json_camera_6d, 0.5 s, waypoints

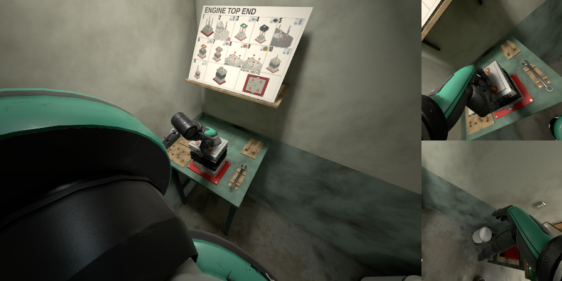R 577 178 26, 1 70 71, 68 -52 51, 96, tips 15 -12 123, 21 106 124, 4 106 125, -13 107 122, -28 104 102. L -5 37 602, 1 71 71, -55 59 -59, 10, tips 17 -29 106, 18 -65 108, 6 -43 74, -10 -40 66, -21 -39 60. Base. Head 43 45. Camera 641, -1 -70 -71
{"right": {"position": [0.577, 0.178, 0.026], "rotation": [-0.731, -0.482, 0.483, 0.682, -0.523, 0.511], "gripper": 0.096, "thumb": [0.015, -0.012, 0.123], "index": [0.021, 0.106, 0.124], "middle": [0.004, 0.106, 0.125], "ring": [-0.013, 0.107, 0.122], "little": [-0.028, 0.104, 0.102]}, "left": {"position": [-0.005, 0.037, 0.602], "rotation": [0.835, 0.383, -0.396, -0.551, 0.594, -0.586], "gripper": 0.010, "thumb": [0.017, -0.029, 0.106], "index": [0.018, -0.065, 0.108], "middle": [0.006, -0.043, 0.074], "ring": [-0.010, -0.040, 0.066], "little": [-0.021, -0.039, 0.060]}, "base": [0.000, 0.000, 0.000], "head": [0.751, 0.784]}

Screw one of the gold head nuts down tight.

{"right": {"position": [0.578, 0.178, 0.026], "rotation": [-0.731, -0.482, 0.483, 0.682, -0.523, 0.511], "gripper": 0.096, "thumb": [0.015, -0.012, 0.123], "index": [0.021, 0.106, 0.124], "middle": [0.004, 0.106, 0.125], "ring": [-0.013, 0.107, 0.122], "little": [-0.028, 0.104, 0.102]}, "left": {"position": [-0.004, 0.039, 0.600], "rotation": [0.966, -0.188, 0.176, 0.258, 0.686, -0.681], "gripper": 0.007, "thumb": [0.017, -0.032, 0.106], "index": [0.018, -0.062, 0.107], "middle": [0.006, -0.043, 0.074], "ring": [-0.010, -0.040, 0.066], "little": [-0.021, -0.039, 0.060]}, "base": [0.000, 0.000, 0.000], "head": [0.751, 0.784]}
